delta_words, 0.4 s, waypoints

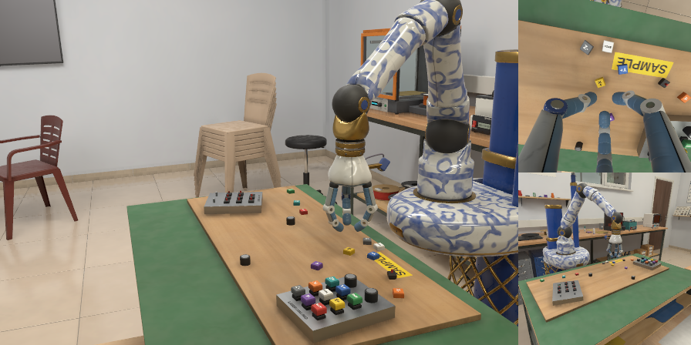R 175 373 980, -1 100 0, -5 0 -100, 27, tips 0 -22 147, 19 11 146, -19 11 147. Base. Camera 462, -1 25 97, 100 4 0

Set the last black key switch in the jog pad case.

R right 66 down 31 near 111 tipaway 0 open 1t500500500i500500500m500500500 B500500500
